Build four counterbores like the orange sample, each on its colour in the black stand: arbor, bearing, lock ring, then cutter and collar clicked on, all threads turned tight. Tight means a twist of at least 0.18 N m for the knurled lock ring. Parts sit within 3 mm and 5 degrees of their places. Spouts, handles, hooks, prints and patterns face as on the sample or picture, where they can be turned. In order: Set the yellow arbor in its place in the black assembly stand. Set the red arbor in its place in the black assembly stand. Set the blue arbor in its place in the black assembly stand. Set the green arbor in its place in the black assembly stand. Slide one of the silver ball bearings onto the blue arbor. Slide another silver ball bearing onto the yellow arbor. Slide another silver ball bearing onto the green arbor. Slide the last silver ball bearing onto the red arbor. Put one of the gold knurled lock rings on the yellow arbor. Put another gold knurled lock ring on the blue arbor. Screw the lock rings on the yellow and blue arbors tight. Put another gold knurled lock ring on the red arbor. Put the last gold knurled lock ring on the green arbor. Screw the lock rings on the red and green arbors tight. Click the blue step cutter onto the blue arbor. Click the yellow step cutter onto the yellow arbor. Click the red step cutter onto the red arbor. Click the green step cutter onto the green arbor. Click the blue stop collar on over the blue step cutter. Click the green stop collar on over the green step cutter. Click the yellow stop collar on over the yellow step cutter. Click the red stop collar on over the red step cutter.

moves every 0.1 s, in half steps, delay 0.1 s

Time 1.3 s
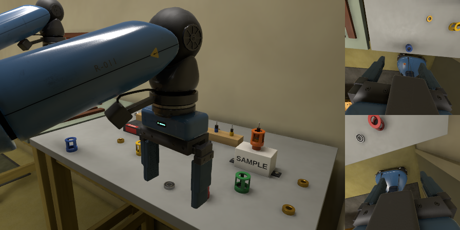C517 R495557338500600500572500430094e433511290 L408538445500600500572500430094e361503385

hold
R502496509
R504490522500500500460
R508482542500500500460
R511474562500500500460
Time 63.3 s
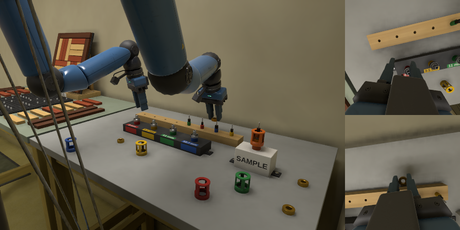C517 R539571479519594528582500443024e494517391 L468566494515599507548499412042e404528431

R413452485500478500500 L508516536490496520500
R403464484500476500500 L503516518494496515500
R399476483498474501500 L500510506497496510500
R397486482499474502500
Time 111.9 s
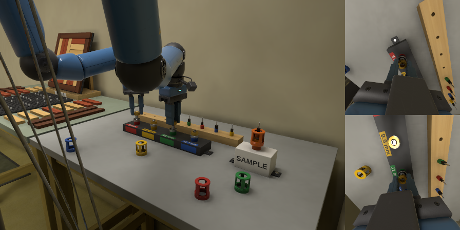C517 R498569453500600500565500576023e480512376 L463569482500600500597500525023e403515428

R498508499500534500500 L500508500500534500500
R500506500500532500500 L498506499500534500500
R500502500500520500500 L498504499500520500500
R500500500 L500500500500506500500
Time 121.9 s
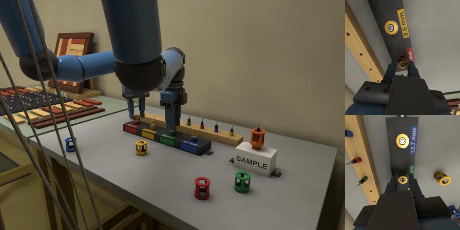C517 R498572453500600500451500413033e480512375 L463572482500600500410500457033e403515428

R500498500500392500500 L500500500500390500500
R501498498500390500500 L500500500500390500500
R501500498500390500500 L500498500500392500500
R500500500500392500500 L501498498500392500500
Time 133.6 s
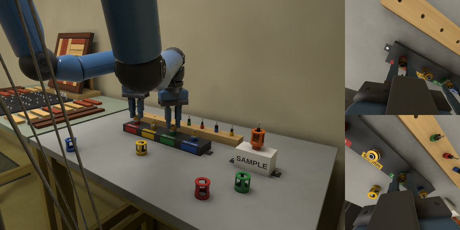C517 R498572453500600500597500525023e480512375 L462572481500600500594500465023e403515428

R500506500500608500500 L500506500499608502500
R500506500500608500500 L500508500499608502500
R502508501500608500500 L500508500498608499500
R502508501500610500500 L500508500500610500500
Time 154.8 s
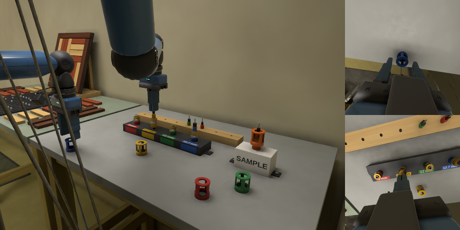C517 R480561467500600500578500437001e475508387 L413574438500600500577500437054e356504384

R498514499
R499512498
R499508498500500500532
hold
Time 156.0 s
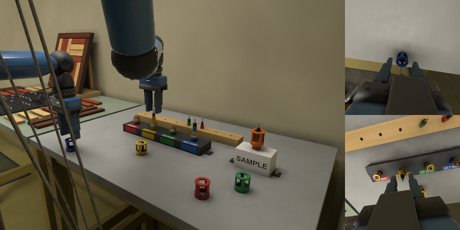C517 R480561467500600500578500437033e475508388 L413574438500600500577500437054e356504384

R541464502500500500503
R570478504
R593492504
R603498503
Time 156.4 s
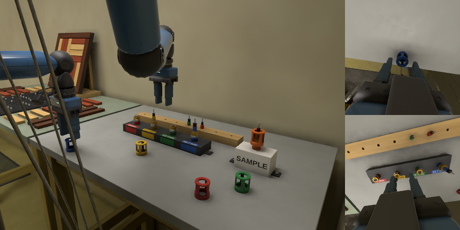C517 R492555468500600500578500437036e479507389 L413574438500600500577500437054e356504384

R605502504
R605508504
R599518504
R579534502
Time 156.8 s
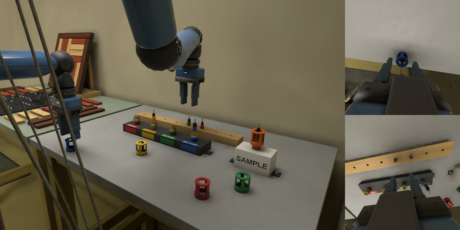C517 R515556469500600500578500437036e488503393 L413574438500600500577500437054e356504384

R554546501
R529544502
R510534501
R500516500
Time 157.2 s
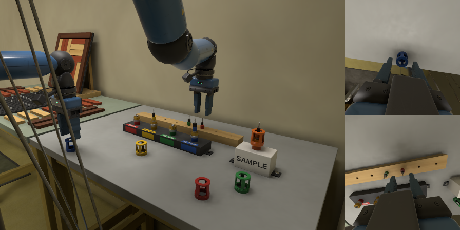C517 R526565469500600500578500437036e494500396 L413574438500600500577500437054e356504384

R498504499
hold
hold
R500510500
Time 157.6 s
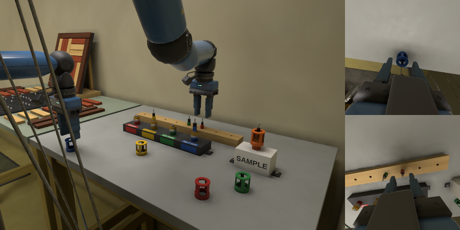C517 R526567469500600500578500437036e494500396 L413574438500600500577500437054e356504384

R500520500
R500520500
R500516500
R498512499
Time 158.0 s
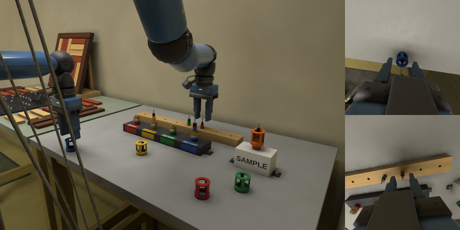C517 R526571469500600500578500437036e494499397 L413574438500600500577500437054e356504384

R498508499
R500504500
hold
hold
R500500500500500500463
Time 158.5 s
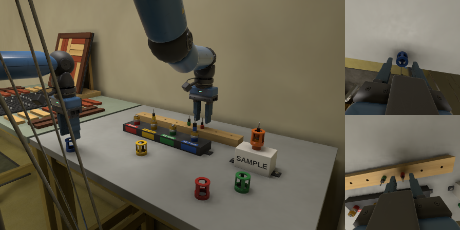C517 R526573469500600500578500437036e494499397 L413574438500600500577500437054e356504384

hold
hold
hold
hold
hold
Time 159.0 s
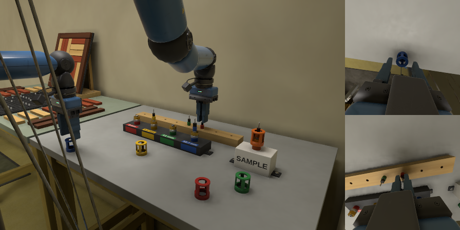C517 R526573469500600500578500437004e494499397 L413574438500600500577500437054e356504384

R501496498
R501482498
R496468501
R475464505500496500500
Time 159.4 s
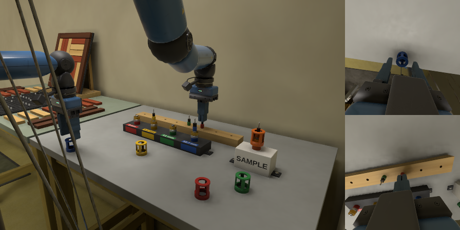C517 R526571469500600500578500437001e494500397 L413575438500600500577500437054e356504384

R453468509500494500500
R427476514500492500500
R407482518499490502500
R398484520499488502500
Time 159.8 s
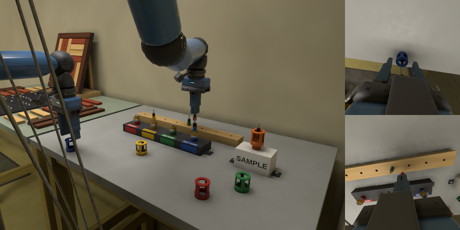C517 R516564471500600500580500440001e490502395 L413574438500600500577500437054e356504384

R394482521500488500500
R394482521500486500500
R396484519499486502500
R396484521499488502500
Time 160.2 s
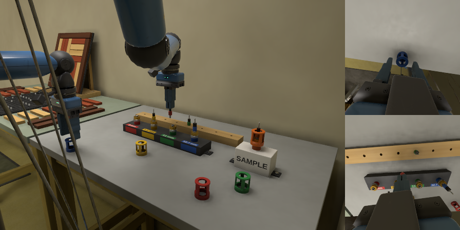C517 R492560476500600500586500448001e480502397 L413575438500600500577500437054e356504384

R396484521500488500500
R409486519500488500500
R425492515500490500500
R449504510499492502500
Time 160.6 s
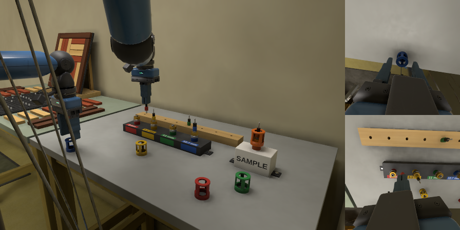C517 R470557480501600500590499457001e472500400 L413574438500600500577500437054e356504384

R474514505
R489510501502498501500
R498502499
hold
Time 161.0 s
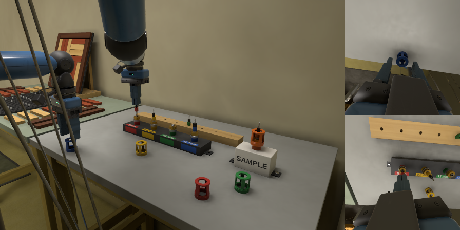C517 R462559482500600500592500460001e469499402 L413575438500600500577500437054e356504384

hold
R500502500
R500506500500502500500
R500508500500516500500
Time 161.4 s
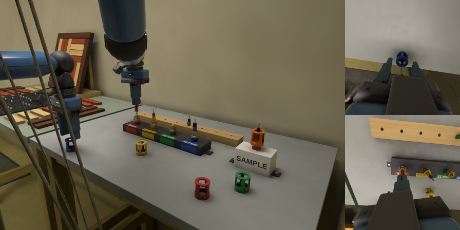C517 R463559481500600500592500461001e469499402 L413574438500600500577500437054e356504384

R500508500500530500500
R500506500500534500500
R500506500500532500500
R500504500500520500500
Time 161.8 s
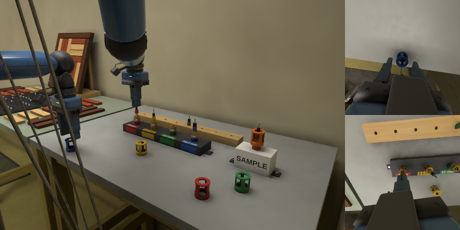C517 R463561482500600500583500444001e469499402 L413574438500600500577500437054e356504384

hold
hold
R500504500
R500510500
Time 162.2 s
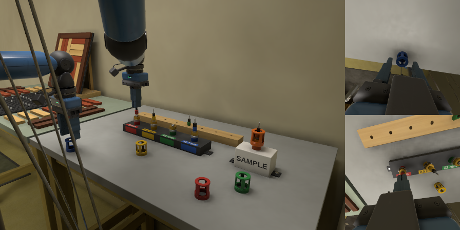C517 R463561482500600500578500437001e469499402 L413575438500600500577500437054e356504384

R500514500
R500514500
R501520498
R501526498
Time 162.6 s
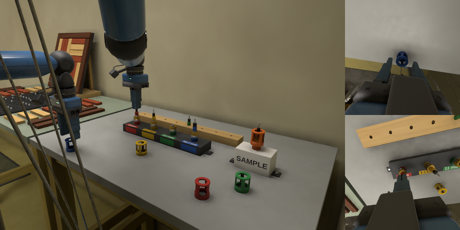C517 R463563482500600500578500437001e469498402 L413574438500600500577500437054e356504384

R501532498
R501534498
R501534498
R501532498
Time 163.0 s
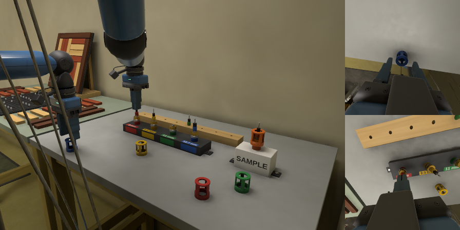C517 R463564482501600501578500437002e469498403 L413574437500600500577500437054e356504384

R501522498
R501512498
R501502498
R501494498
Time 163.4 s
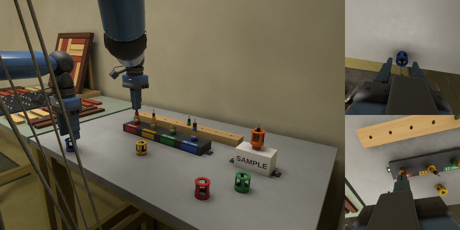C517 R463564482501600501578500437001e469499402 L413575438500600500577500437054e356504384

R499486498
R499482498
hold
R500496500
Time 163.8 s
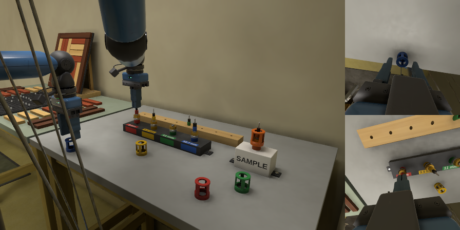C517 R463561482500600500578500437001e469499402 L413574438500600500577500437054e356504384

hold
hold
R500506500
R498512499
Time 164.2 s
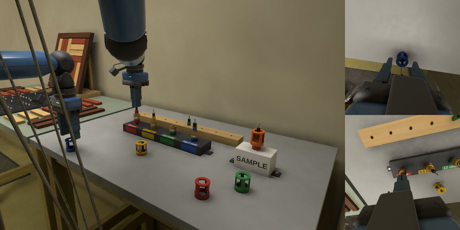C517 R463561482500600500578500437001e469499402 L413574438500600500577500437054e356504384

R498512499
R501508498500500500532
R500504500
hold
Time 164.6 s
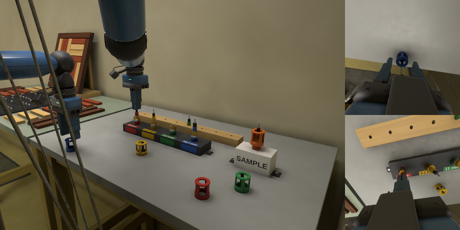C517 R463564482501600500578500437001e469499402 L413574438500600500577500437054e356504384

hold
hold
hold
hold
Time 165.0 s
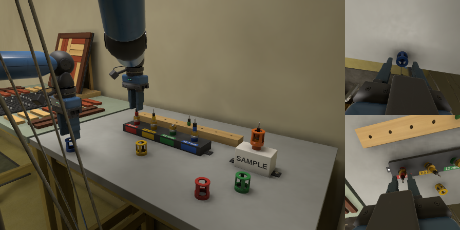C517 R462564482500600500578500437033e469499402 L413575438500600500577500437054e356504384

hold
R501496498
R501484498
R502470499
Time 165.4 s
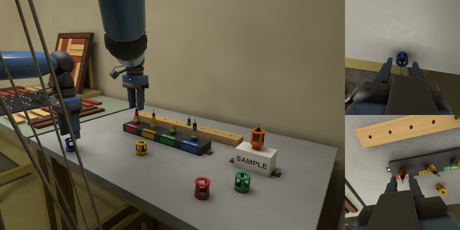C517 R463563481500600500578500437033e469499402 L413574438500600500577500437054e356504384

R515462498
R534462498500500500503
R559476497
R583492495
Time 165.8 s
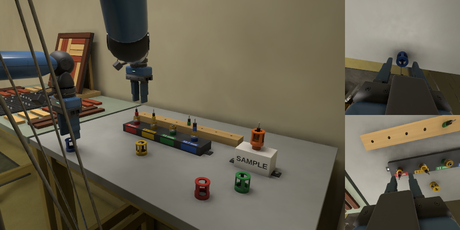C517 R468555481500600501578500437034e470499401 L413574438500600500577500437054e356504384

R595498495
R599500496
R597500495
R597502495
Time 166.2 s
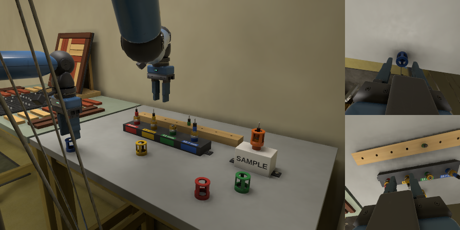C517 R489555480500600500578500437036e479500401 L413574438500600500577500437054e356504384

R595510495
R590522493
R570536496
R547546497
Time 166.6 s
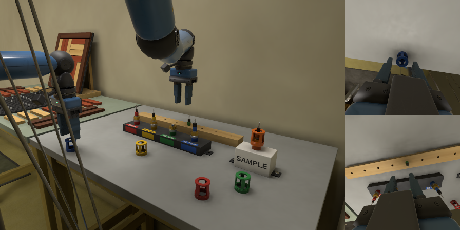C517 R510559479500600500578500437036e487498402 L413574438500600500577500437054e356504384

R521542498
R506528500500500500500
R500514500
hold
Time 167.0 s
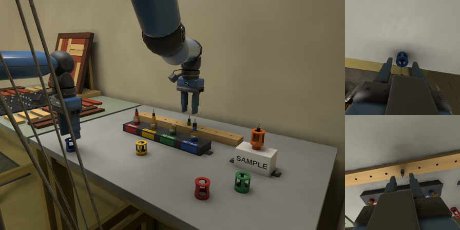C517 R514566479500600500578500437036e491496404 L413574438500600500577500437054e356504384

hold
R499512498
R499522498
R498520499
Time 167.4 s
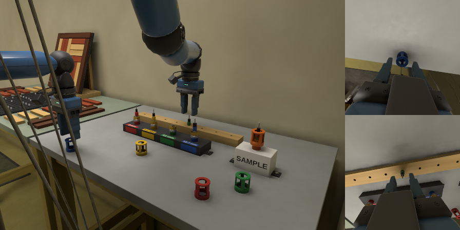C517 R514569478500600500578500437036e491496404 L413574438500600500577500437054e356504384

R500516500
R500512500
R500508500
hold
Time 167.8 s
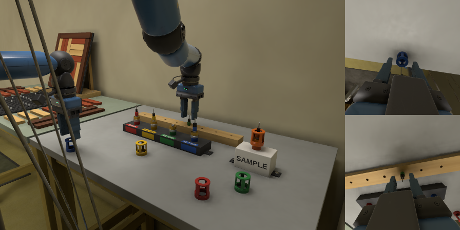C517 R514572479500600500578500437036e491495404 L413575438500600500577500437054e356504384

hold
R500500500500500500463
hold
hold
hold
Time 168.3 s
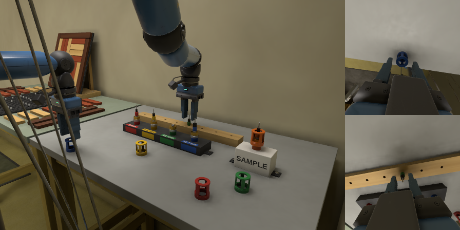C517 R514573479500600500578500437025e491495405 L413574438500600500577500437054e356504384

hold
hold
R500496500
R500484500
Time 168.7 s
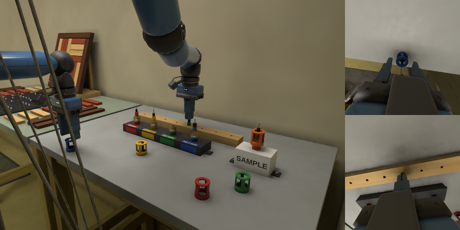C517 R514573479500600500578500437001e491495405 L413574438500600500577500437054e356504384

R499472498
R491466487500496500500
R483464474500492500500
R470466454500488500500
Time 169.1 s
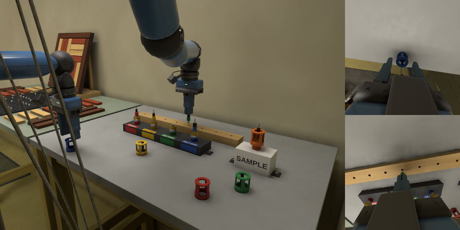C517 R513566477500600500579500439001e490497402 L413575438500600500577500437054e356504384

R460470438500484500500
R455472428498482499500
R455472428498480499500
R460480438499480502500
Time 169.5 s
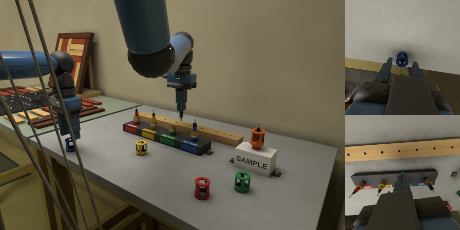C517 R504559463500600500586500449001e484507388 L413574438500600500577500437054e356504384

R467488451498482501500
R479502467498486499500
R489512482500492500500
R495510494
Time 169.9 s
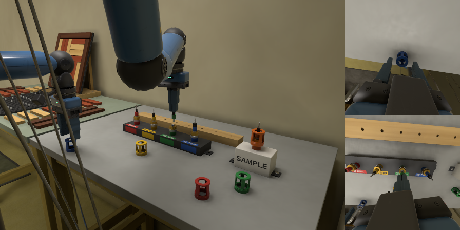C517 R498558453500600500592500460001e480512377 L413574438500600500577500437054e356504384

hold
hold
hold
R500502500
R500506500500502500500
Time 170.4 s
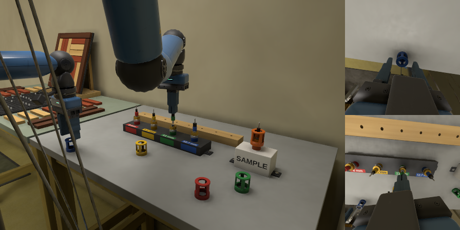C517 R498559453500600500592500460001e480512376 L413574438500600500577500437054e356504384

R501508498500514500500
R501508498500528500500
R500506500500536500500
R500506500500534500500
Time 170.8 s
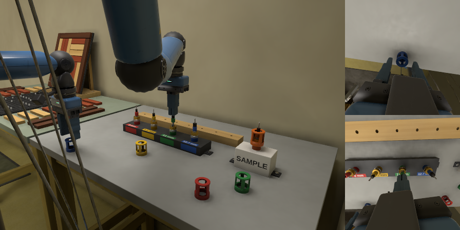C517 R498561453500600500587500450001e480512376 L413575438500600500577500437054e356504384

R500504500500520500500
hold
hold
R500504500
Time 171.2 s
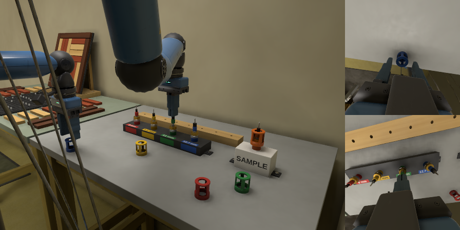C517 R498561453500600500578500437001e480512376 L413574438500600500577500437054e356504384

R500510500
R500514500
R500514500
R500518500
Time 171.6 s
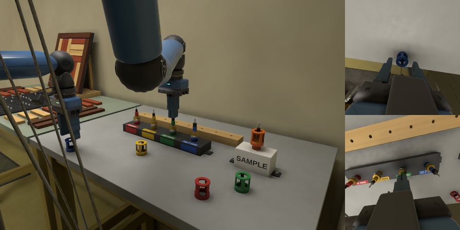C517 R498563453500600500578500437001e480512376 L413574438500600500577500437054e356504384

R500526500
R500532500
R501534498
hold
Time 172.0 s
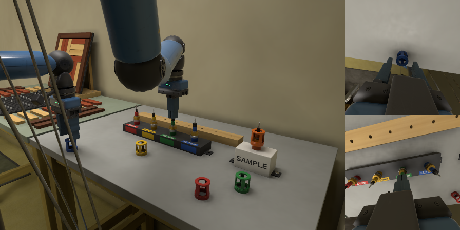C517 R498564453501600501578500437002e480512376 L413574438500600500577500437054e356504384

hold
R501522498
R501512498
R500504500
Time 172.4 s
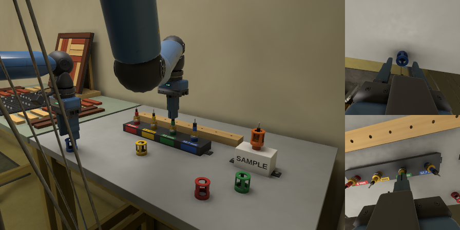C517 R498564453501600501578500437001e480512376 L413575438500600500577500437054e356504384

R500494500
R499488498
R499482498
hold
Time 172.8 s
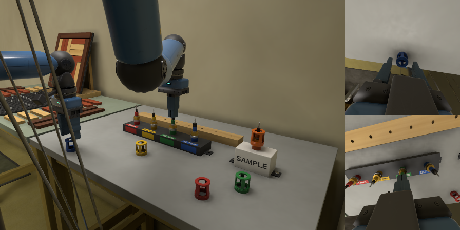C517 R498562453500600500578500437001e480512376 L414575438500600500577500437054e356504384

hold
hold
hold
R500508500 L500518500
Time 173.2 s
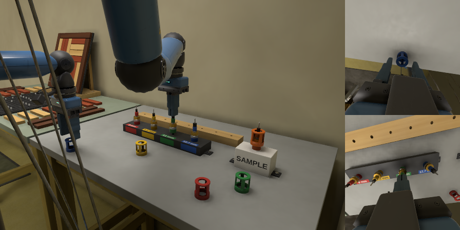C517 R498561453500600500578500437001e480512376 L413574438500600500577500437054e356504384

R500514500 L498534499
R500512500 L498536499
R498508499500500500532 L500530500
L500524500
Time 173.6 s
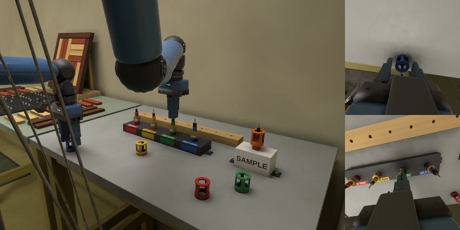C517 R498564453500600500578500437001e480512376 L413581438500600500577500437054e357505385

L500518500
L500512500
L502506501
hold
